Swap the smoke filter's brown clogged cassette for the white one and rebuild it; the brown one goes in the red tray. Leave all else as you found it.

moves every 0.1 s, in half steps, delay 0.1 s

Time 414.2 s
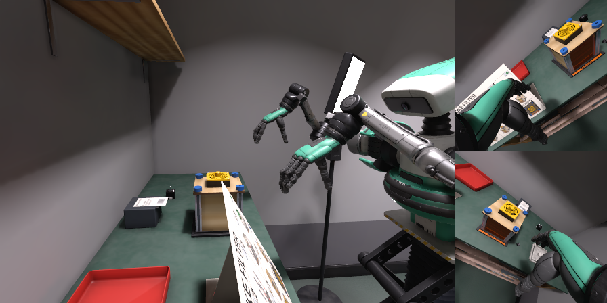C512 R545538493500600500400500496096t515488623i521606624m504606625r487607622l472604602e615539546 L552554399500600499600500504096t515512623i521394624m504394625r487393622l472396602e598536324

hold
R502494500 L502494500
R502482500e500490498 L502482500e498502506
R504468500e502476496 L502468500e500496512
R504454500500500502500e506460496 L502454500500500502500e504482512
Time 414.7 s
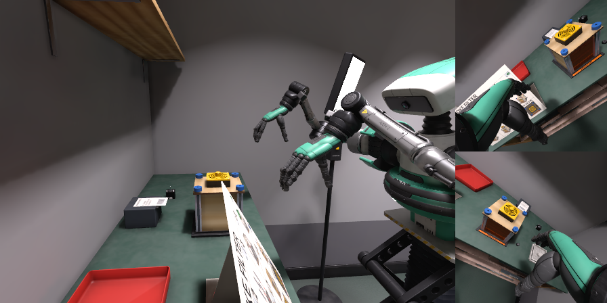C512 R545535493500600500400500496096t515488623i521606624m504606625r487607622l472604602e615537545 L552551399500600499600500504096t515512623i521394624m504394625r487393622l472396602e597536325

R504448500e502456494 L504448500e504474514
R502444500e498454492 L504444500e502472514
R498448500e498456492 L500450500e504470512
R498458500e502458496 L498458500e506470510
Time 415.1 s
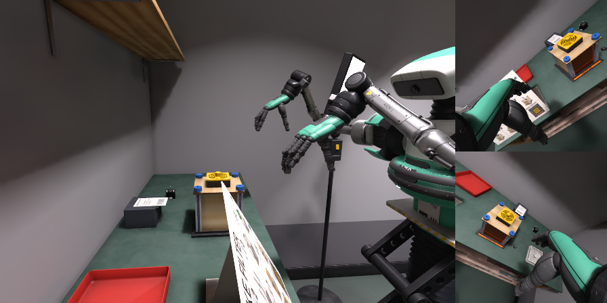C512 R545523493499600500400499496096t515488623i521606624m504606625r487607622l472604602e615527544 L553539399499600499600501504096t515512623i521394624m504394625r487393622l472396602e598530328

R500460500e506458498 L498460500e506470508
R500460498e504458496 L500460500e506470508
R500460500e504458496 L502460500e506470508
R500458500e504456498 L500458500e506468508
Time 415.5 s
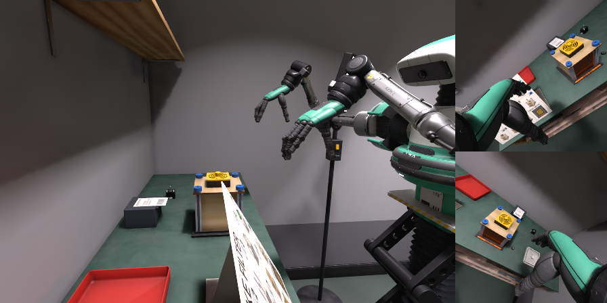C512 R545514493499600500400499496096t515488623i521606624m504606625r487607622l472604602e616519543 L553531399499600499600501504096t515512623i521394624m504394625r487393622l472396602e599524329

R500460500e504458498 L498460500e504470508
R498464500e504462498 L498466500e504474508
R498466500e502462498 L500466500e504476510
R498466500e504460498 L500466500500500498500e504478510
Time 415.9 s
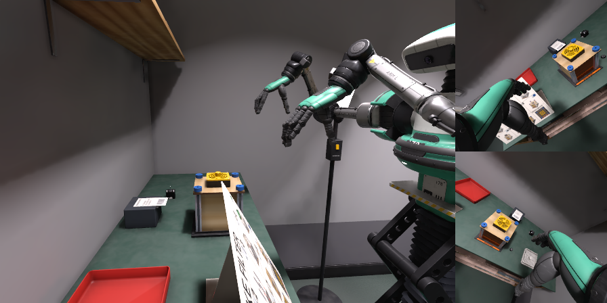C512 R545507493500600500400499496096t515488623i521606624m504606625r487607622l472604602e616510543 L552523399499600499600501504096t515512623i521394624m504394625r487393622l472396602e600518331

R500474500e508462500 L500474500e506482510
R500486500e506478500 L498488500e502498510
R500498500500500498500 Le500508506
hold
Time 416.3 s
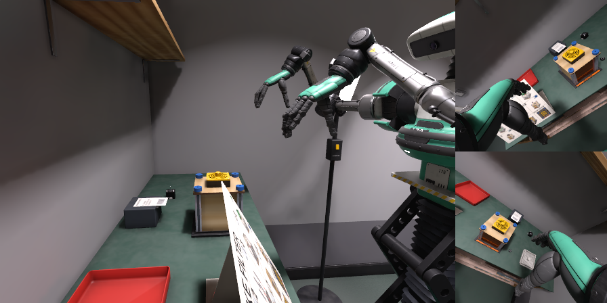C512 R545504493500600500400500496096t515488623i521606624m504606625r487607622l472604602e618505543 L552520399500600499600500504096t515512623i521394624m504394625r487393622l472396602e601517333

R498496500500500500500
L500496500
hold
B502499500
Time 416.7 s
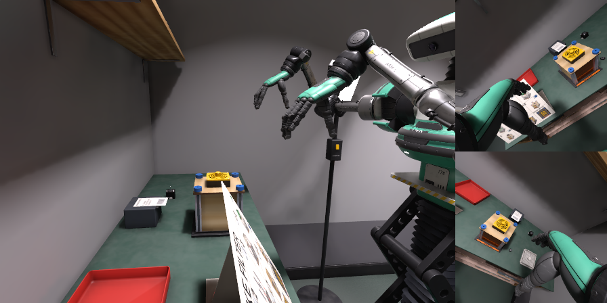C512 R544504493500600500400500496096t515488623i521606624m504606625r487607622l472604602e617505543 L552520399500600499600500504096t515512623i521394624m504394625r487393622l472396602e601517333

B506496501
B512492501
B519488502
B524485502
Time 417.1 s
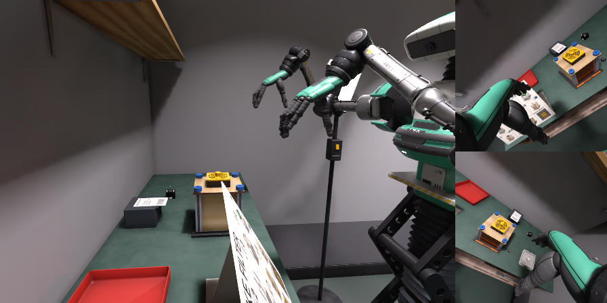C512 R541503495500600500400500496096t515488623i521606624m504606625r487607622l472604602e612505545 L549519401500600500600500504096t515512623i521394624m504394625r487393622l472396602e596517336

B529482503
B533479504
B537477504
B539475504
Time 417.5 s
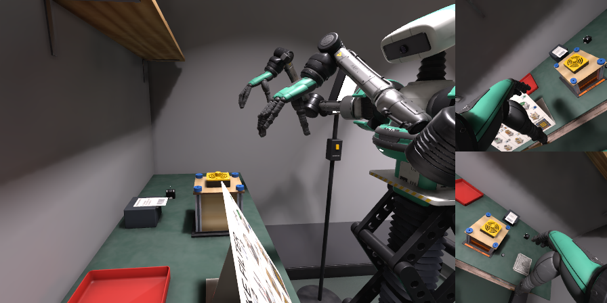C512 R525503501500600500400500495096t515488623i521606624m504606625r487607622l472604602e597505553 L534519408500600499600500505096t515512623i521394624m504394625r487393622l472396602e583517343

B541474504
B542474505
B542474504
B541474504
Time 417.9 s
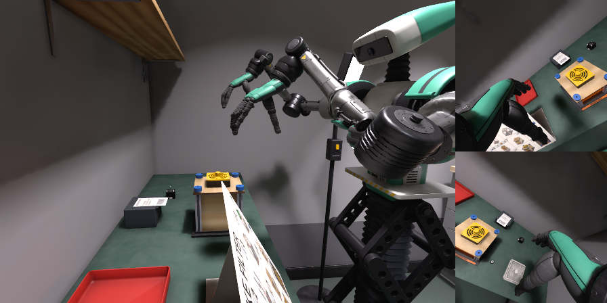C512 R506503510500600500400500494096t515488623i521606624m504606625r487607622l472604602e578505562 L516519417500600499600500506096t515512623i521394624m504394625r487393622l472396602e566517352

B538476504
B535478504
B532480503
B528483503
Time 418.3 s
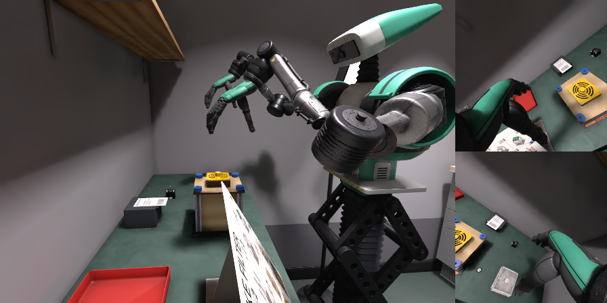C512 R490504517500600500400500493096t515488623i521606624m504606625r487607622l472604602e561505570 L501519424500600499600500507096t515512623i521394624m504394625r487393622l472396602e552517360

B522486503
B516489502
B511493501
hold
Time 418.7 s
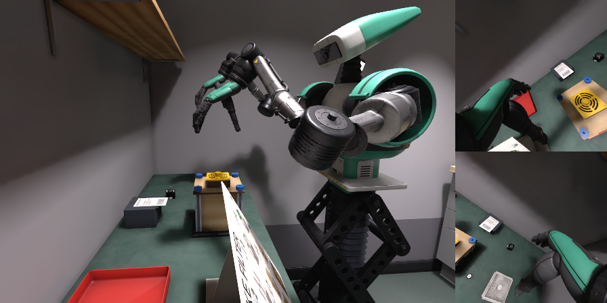C512 R481504521500600500400500492096t515488623i521606624m504606625r487607622l472604602e552505573 L493520428500600499600500508096t515512623i521394624m504394625r487393622l472396602e545517363

hold
hold
hold
hold
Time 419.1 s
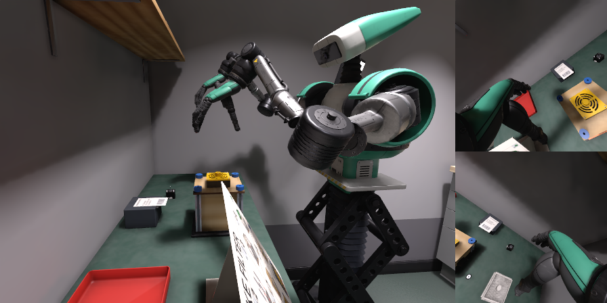C512 R482503520500600500400500492096t515488623i521606624m504606625r487607622l472604602e552505573 L494519427500600499600500508096t515512623i521394624m504394625r487393622l472396602e544517363

hold
E501509
E503532
E506561
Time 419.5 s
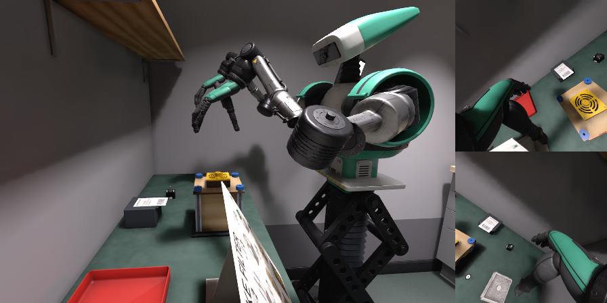C512 R482503521500600500400500492096t515488623i521606624m504606625r487607622l472604602e552505574 L493519428500600499600500508096t515512623i521394624m504394625r487393622l472396602e544517363

E508581
E508580
E506557
hold
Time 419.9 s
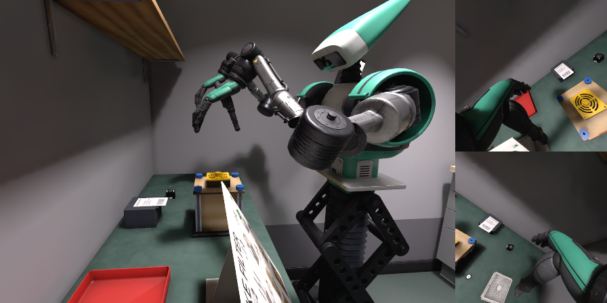C512 R482503520500600500400500492096t515488623i521606624m504606625r487607622l472604602e552505573 L493519428500600499600500508096t515512623i521394624m504394625r487393622l472396602e544517363

hold
hold
hold
hold
hold
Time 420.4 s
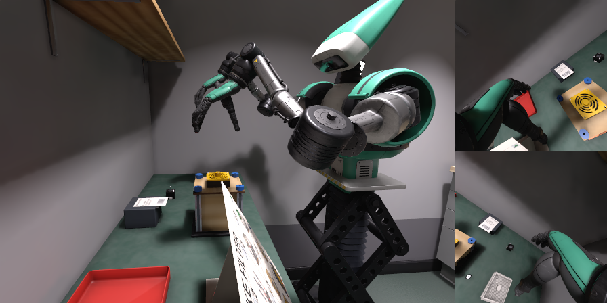C512 R482503520500600500400500492096t515488623i521606624m504606625r487607622l472604602e552505573 L493519428500600499600500508096t515512623i521394624m504394625r487393622l472396602e544517363

hold
Lr500501500
Li501500500m501500500r500518501l500505503
Li502500500r501547490l503533506
Li502500500m502500500r502562461l507560489
Lr502543450l507557460
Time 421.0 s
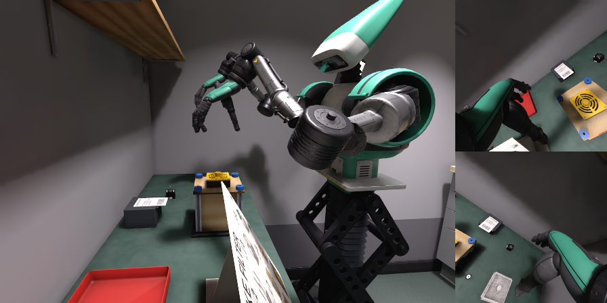C512 R482503520500600500400500492096t515488623i521606624m504606625r487607622l472604602e552505573 L493519428500600499600500508096t515512623i523395624m505394625r488443609l476432607e544517363

Lr501517458l502528455
hold
Lr501500494l500498489
Lr501500498
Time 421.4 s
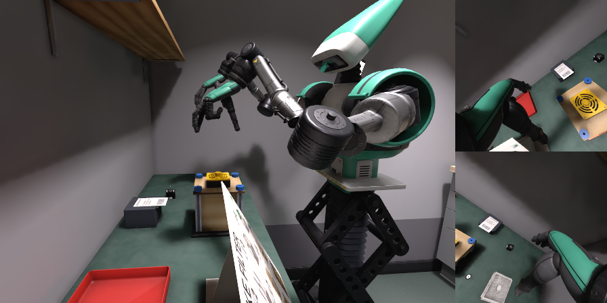C512 R482503520500600500400500492096t515488623i521606624m504606625r487607622l472604602e552505573 L493519428500600499600500508096t515512623i523394624m506394625r490460567l478460562e544517363

Rr500499500
Ri501500500m501500500r500482501l500495503 Lr500500499
Ri502500500r501452490l503467506
Ri502500500m502500500r502438461l507440489
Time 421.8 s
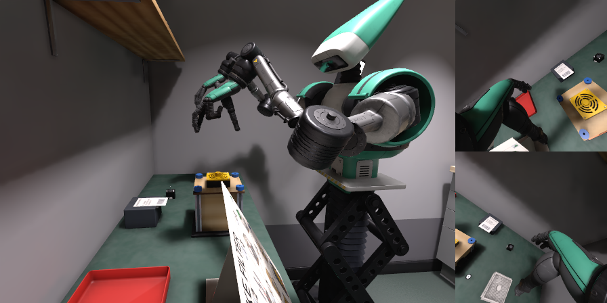C512 R482503520500600500400500492096t515488623i522605624m505606625r488583622l473593607e552505573 L493519428500600499600500508096t515512623i523394624m506394625r490460566l478461560e544517363

Rr502457450l507443460
Rl502472455
Rr501498481
Rl500502489
